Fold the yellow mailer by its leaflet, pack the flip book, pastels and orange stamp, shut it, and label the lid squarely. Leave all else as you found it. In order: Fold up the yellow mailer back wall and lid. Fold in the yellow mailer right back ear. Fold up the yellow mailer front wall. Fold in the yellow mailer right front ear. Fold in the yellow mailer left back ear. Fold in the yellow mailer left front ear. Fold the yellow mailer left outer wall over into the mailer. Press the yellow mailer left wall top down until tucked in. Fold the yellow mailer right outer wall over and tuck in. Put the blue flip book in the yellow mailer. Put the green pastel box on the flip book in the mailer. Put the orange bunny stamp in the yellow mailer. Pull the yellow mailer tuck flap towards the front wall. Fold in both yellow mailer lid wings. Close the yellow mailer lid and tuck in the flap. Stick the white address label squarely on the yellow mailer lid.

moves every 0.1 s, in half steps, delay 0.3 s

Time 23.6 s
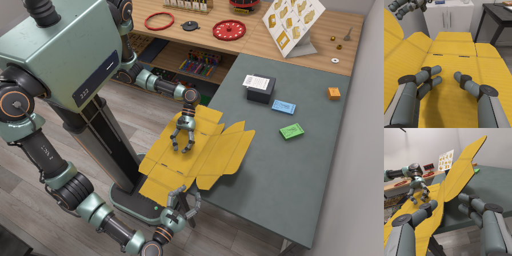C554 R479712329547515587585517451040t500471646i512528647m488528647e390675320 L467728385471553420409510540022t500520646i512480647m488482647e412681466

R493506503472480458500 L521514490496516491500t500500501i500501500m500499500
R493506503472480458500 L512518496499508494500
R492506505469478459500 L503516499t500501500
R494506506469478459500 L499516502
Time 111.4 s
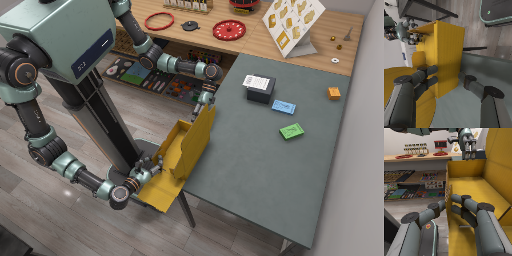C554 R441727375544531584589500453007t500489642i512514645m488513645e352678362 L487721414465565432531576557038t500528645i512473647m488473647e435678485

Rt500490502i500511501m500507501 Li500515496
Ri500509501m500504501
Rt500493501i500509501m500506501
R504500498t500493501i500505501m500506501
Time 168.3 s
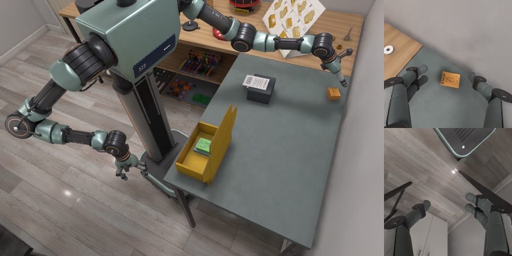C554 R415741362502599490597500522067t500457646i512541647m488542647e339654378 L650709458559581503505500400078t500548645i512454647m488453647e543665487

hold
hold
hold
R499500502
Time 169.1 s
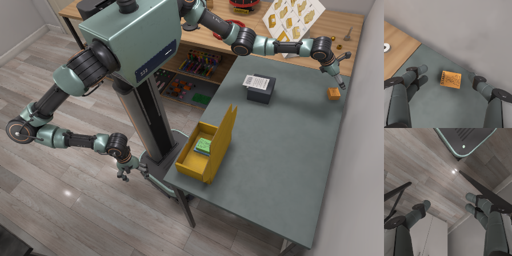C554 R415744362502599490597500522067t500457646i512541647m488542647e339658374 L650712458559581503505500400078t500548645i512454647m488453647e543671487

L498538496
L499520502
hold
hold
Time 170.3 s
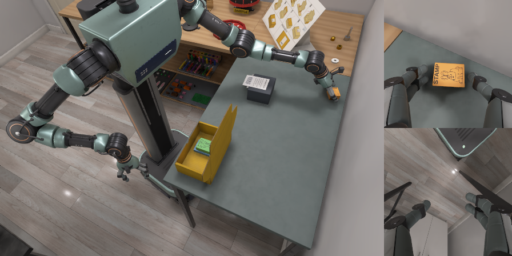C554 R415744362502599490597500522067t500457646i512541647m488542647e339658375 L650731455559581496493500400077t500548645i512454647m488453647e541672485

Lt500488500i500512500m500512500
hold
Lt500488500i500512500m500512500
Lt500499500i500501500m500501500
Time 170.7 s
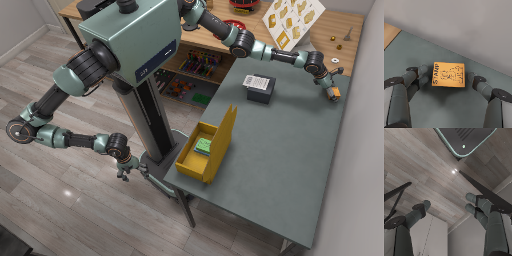C554 R414744362502599490597500522067t500457646i512541647m488542647e339658375 L649731456559581496492500400074t500546645i512455647m488454647e541672486

Lt500496499i500503499m500503499
Lt500493499i500506499m500505499
Lt500491499i500507499m500507499
hold
Lt500491499i500509499m500508500
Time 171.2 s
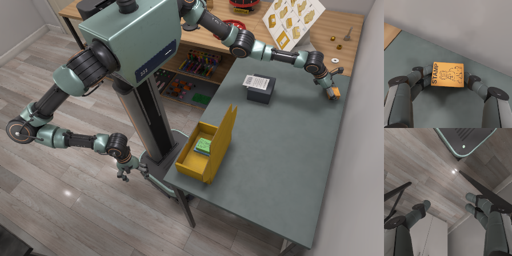C554 R414744361502599490597500522067t500457646i512541647m488542647e339658375 L649731456559581496492500400054t500536645i512465647m488464646e541672486

Lm500508499
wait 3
L497468501
L493442500500502500500
L471438498500512500500
L441456493500522500500
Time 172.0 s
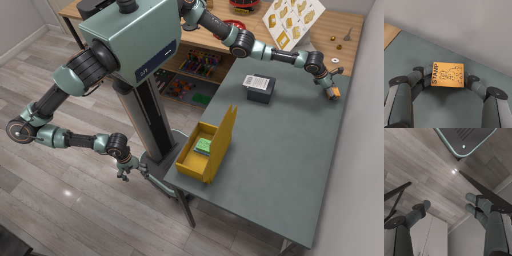C554 R414744362502599490597500522067t500457646i512541647m488542647e339658375 L649731455559581496492500400052t500534646i512466647m488466646e541672486

L416466491500530500500
L399472487500536500500
L393476486499538502500
L393478486499538502500
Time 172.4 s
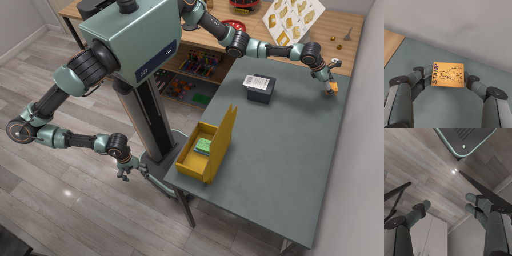C554 R415744362502599490597500522067t500457646i512541647m488542647e339658375 L641720454558581489481500402052t500535646i512466647m488466646e537678493

L394478487500540500500
L395478485500540500500
L395476485499538502500
L393476486499538502500
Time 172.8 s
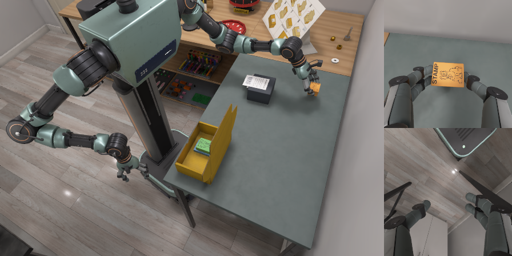C554 R414744362502599490597500522067t500457646i512541647m488542647e339658375 L618715450553581474455500411052t500535646i512466647m488466646e527685510

L395476485499540502500
L394476484499540502500
L397478486499538502500
L400478486499538502500
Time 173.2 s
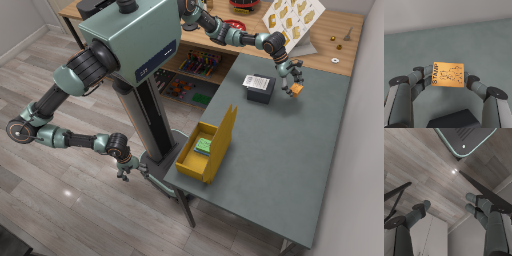C554 R415744361502599490597500522067t500457646i512541647m488542647e339658375 L595710446543581460432501427052t500535646i512466647m488466646e520684526

L434484491499526502500
L476494497
L498498499
hold
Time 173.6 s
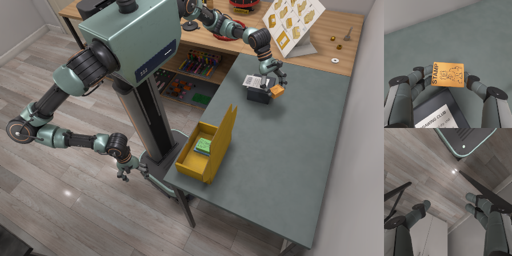C554 R414744362502599490597500522067t500457646i512541647m488542647e339658375 L574705443531581450415500448052t500535646i512466647m488466646e517678538

hold
hold
B499498500
B494491499
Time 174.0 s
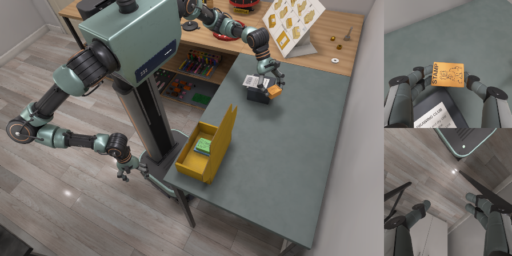C554 R415744362502599490597500522067t500457646i512541647m488542647e339658375 L573705443529581449414500450052t500535646i512466647m488466646e517677539

B487480499
B480469499
B475460498
B470453498
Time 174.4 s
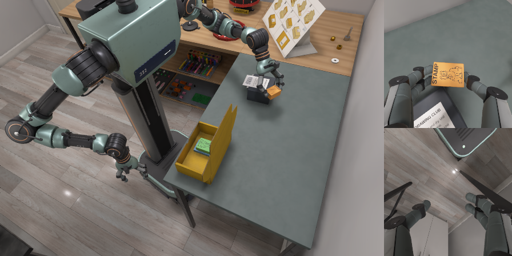C554 R412743361502599489597501522067t500457646i512541647m488542647e337658374 L571706442529581449414499450052t500535646i512466647m488466646e516677538

B467448498
B465446498
B466447497
B468450497
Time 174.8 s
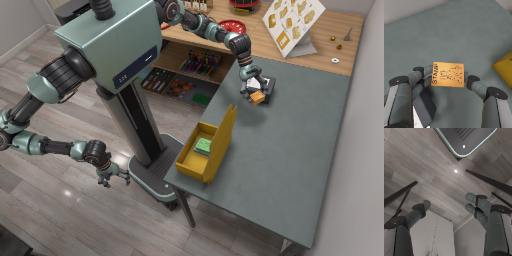C554 R391744354502599490598500522067t500457646i512541647m488542647e319658368 L550705434529581449413500450052t500535646i512466647m488466646e498677532

B472455498
R502498501 B476463499
L503502502500500500500 B482472499
L505502503 B489483499
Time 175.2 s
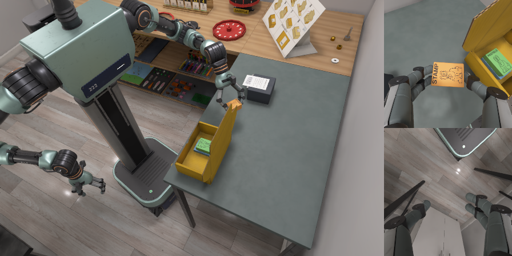C554 R365744345502599490598500521067t500457646i512541647m488542647e293658361 L524705424529581449413500451052t500535646i512466647m488466646e473677523

hold
hold
hold
hold
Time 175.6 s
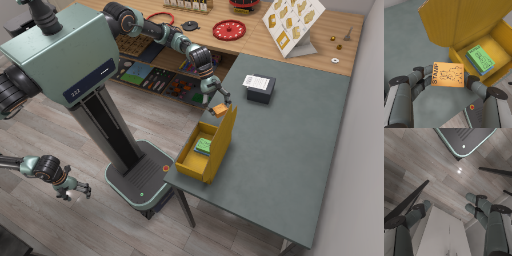C554 R352744342503599490598499521067t500457646i512541647m488542647e278658356 L511705420529581449413500451052t500535646i512466647m488466646e459677518

hold
hold
Lt500490498m500506500
hold
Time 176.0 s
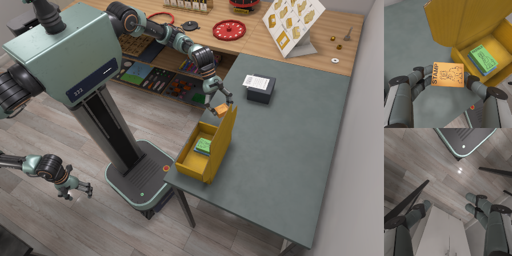C554 R354744342502599490598500521067t500457646i512541647m488542647e278658356 L514706420528581449413500451052t500535646i512466647m488466646e459677517

hold
L470502469500524500500
L441506433500546500500
L431506418500554500500
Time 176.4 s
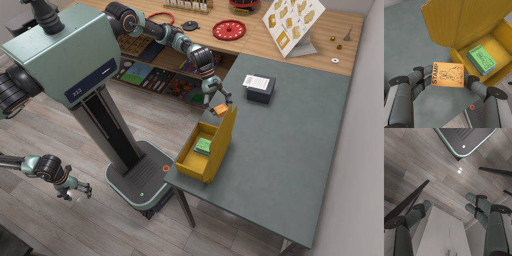C554 R353744342502599490598500521067t500457646i512541647m488542647e278658356 L513705420529581449413500451052t500534646i512466647m488466647e459677517

L435504413500554500500
L442506408500554500500
L454506409500550500500
L462504404500548500500
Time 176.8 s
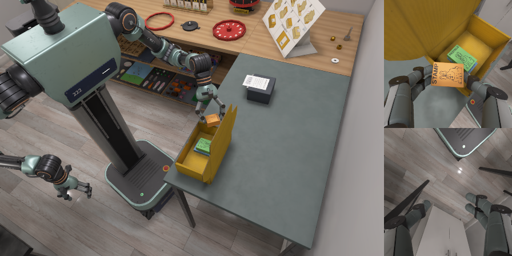C554 R353744342502599490598500521067t500457646i512541647m488542647e278658356 L501707406511581442402500481052t500534646i512466647m488465647e453690502

L466504397500548500500
L470506398500546500500
L473512405500542500500
L482534436498528499500
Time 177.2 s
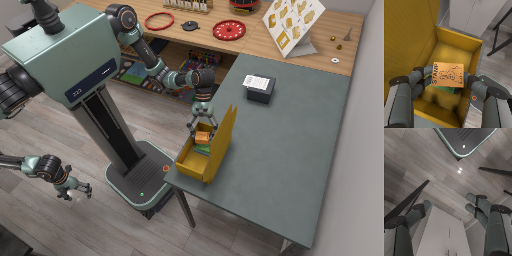C554 R353744342502599490598500521067t500457646i512541647m488542647e278658356 L491708385489581442402500518052t500534646i512466647m488465647e446698470

L491556473498514499500
L496572495
L500574504
L501564506
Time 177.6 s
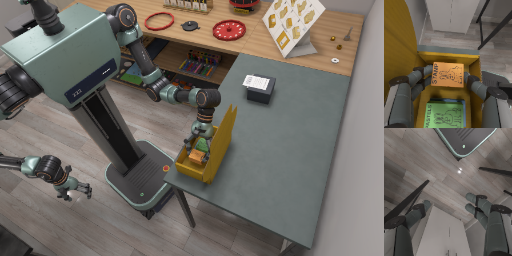C554 R353744341502599490598500521067t500457646i512541647m488542647e278658356 L486714367474581447410499543052t500534646i512466647m488465647e444694447

L501542503t500493498i500506499m500505499
L499522502t500498500i500502500m500502500
Lt500501500i500499500m500499500
L501500503t500502500i500498500m500497500
